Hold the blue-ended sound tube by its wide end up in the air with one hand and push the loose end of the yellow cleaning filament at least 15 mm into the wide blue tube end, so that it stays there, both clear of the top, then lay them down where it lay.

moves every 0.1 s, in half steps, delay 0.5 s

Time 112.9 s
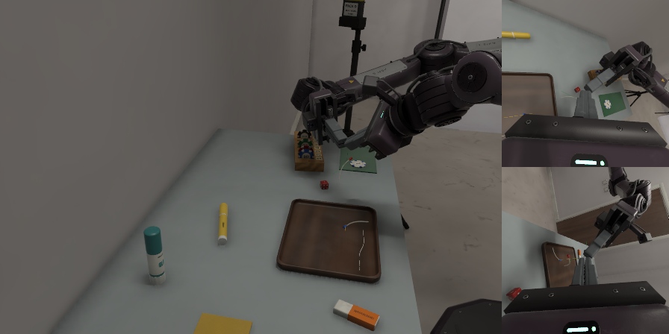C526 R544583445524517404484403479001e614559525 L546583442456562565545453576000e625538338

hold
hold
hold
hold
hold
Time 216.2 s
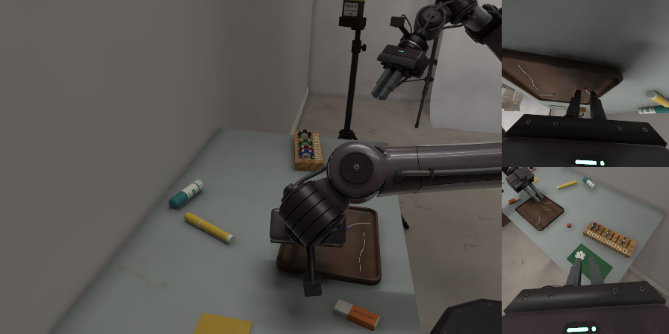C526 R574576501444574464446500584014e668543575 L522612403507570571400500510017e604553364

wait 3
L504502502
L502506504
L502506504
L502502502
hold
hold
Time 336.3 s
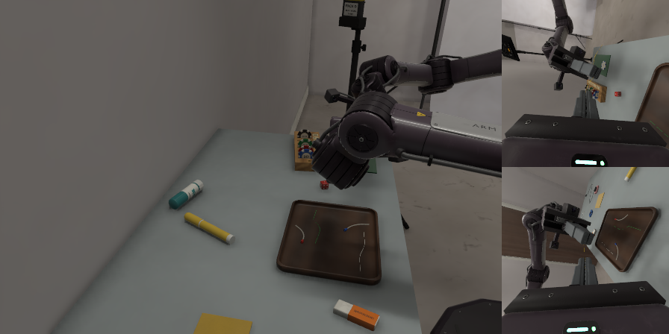C526 R555584435481526405469590531001e628574548 L544581440521529593488596473000e606554354

L504496502500504530500
L504496503498504531500
L504496502498506532500
L504496502500506532500
L504496502500504530500
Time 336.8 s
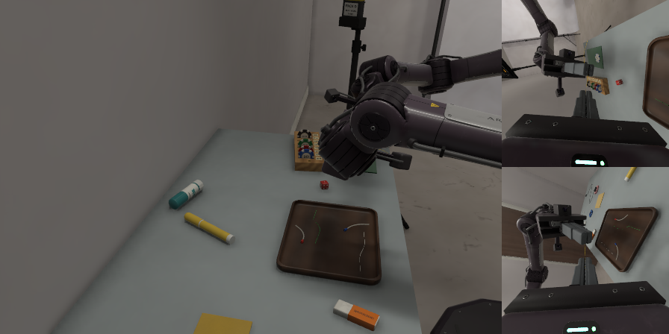C526 R555584435481526405469590531001e628574548 L544580439517535592462589473000e608552351

L504496502500504530500
L504496502500504530500
L504496503500504530500
L504496502500504530500e513494490
L504496502499504528500
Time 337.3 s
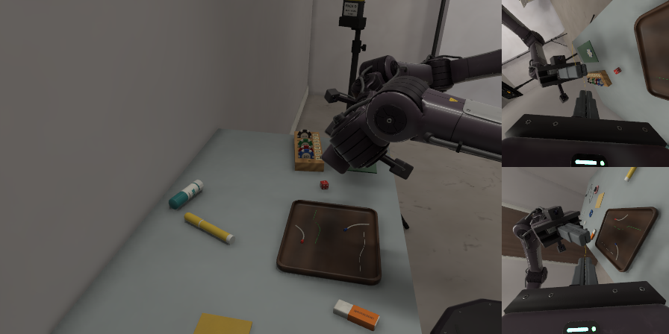C526 R555584435481526405469590531001e628574548 L544580440510540591436573475000e612551348

L504496502499504526500
L504498502499504522500
L504498502498504518500
hold
L502496502500500502500
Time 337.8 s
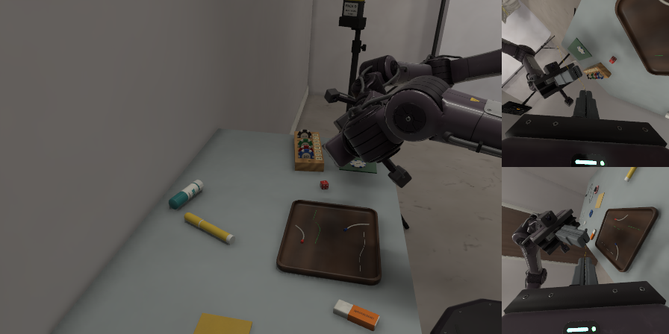C526 R555583435481526405469590531001e628574548 L544579440501542591416549478000e616550344

hold
hold
L502500502501498490500
L502500502500496482500
L502498502499496476500
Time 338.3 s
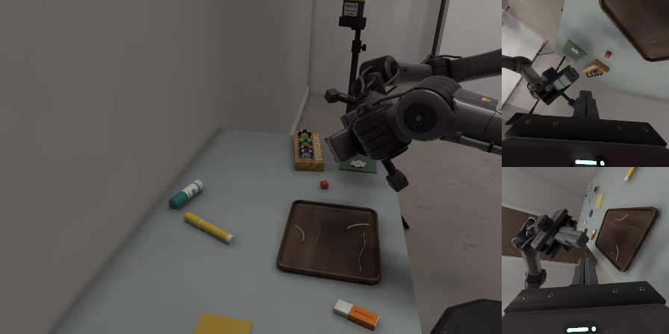C526 R555584435481526405469590531001e628574548 L544579440499543590411540480000e617550343

L502498502501496474500
L502498502501496474500
L502500502501496474500
L500498502501496472500
L502498502501496472500
L502498502501496474500
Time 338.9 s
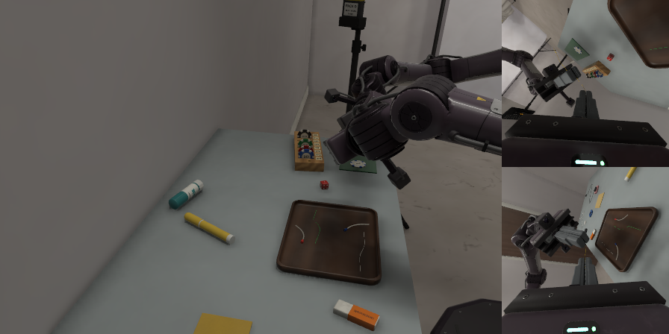C526 R555584435481526405469590531001e628574548 L544579440502542591418553478000e615551344

L502500502501496474500
L502500500499496476500
L504500502499496476500
L504500502500494468500
L502500502501494460500
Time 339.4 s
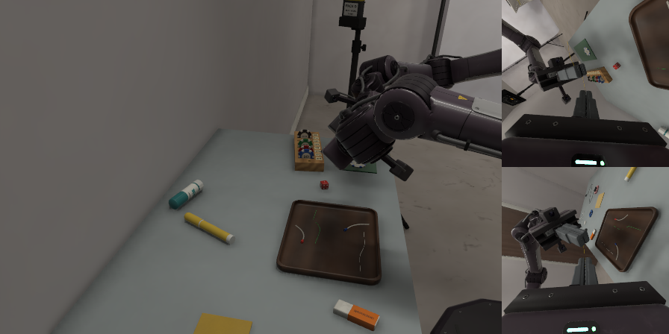C526 R555584435481526405469590531001e628574548 L544579440510540591436573475000e612551348

L502502502502496466500
L502502502501496476500e489496511
hold
L504496502500500498500
L504498502
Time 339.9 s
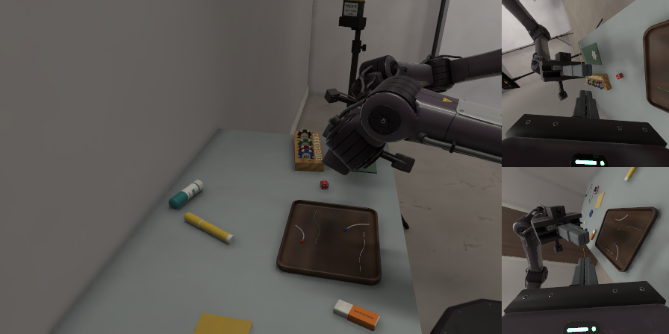C526 R555584435481526405469590531001e628574548 L544579440516536592460588473000e608552352

hold
L502498502500500500520
hold
L504498502
hold
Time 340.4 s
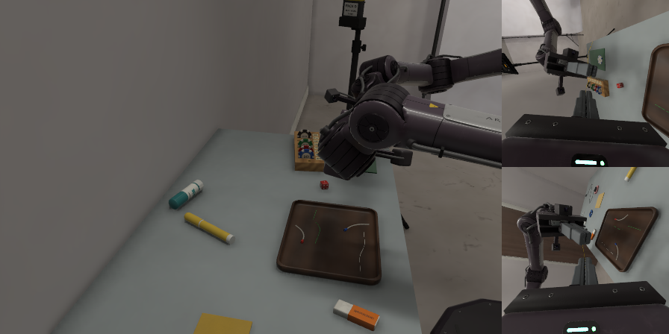C526 R555584435481526405469590531001e628574548 L544580440520532593475593473000e607552352

hold
hold
hold
hold
L498498504
L493496505
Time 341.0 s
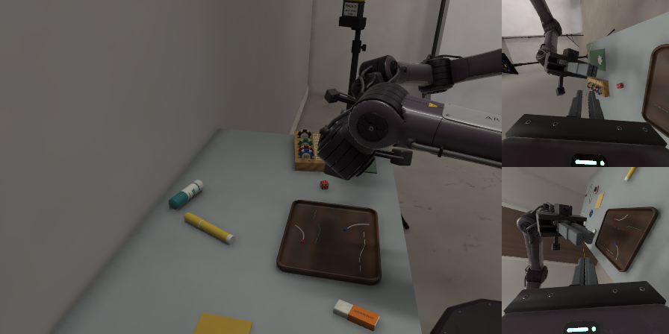C526 R555584435481526405469590531001e628574548 L544580440520532593475593473020e607552352

L489496505496498500500
L489498505492496499500
R502502502506500499500 L491506505487492495500
R502508502514500498500 L494512501483490494500
R504512502522500495500 L498516498481490494500
R504514503528500495500 L500518498481490494500
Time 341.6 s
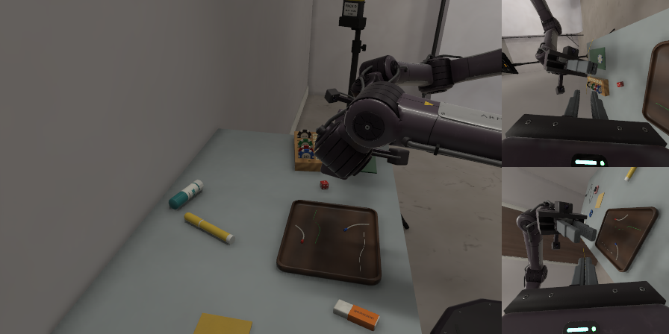C526 R555584435481526405469590531001e628574548 L542579440519533592475593472020e606551354

R505514505530500494500 L500520500481490494500
R503514506528500495500 L500518498481490494500
R503514506528500495500 L502516498483492494500
R505512505526500495500 L502514500483492494500
R503508506520500496500 L502512502487494495500
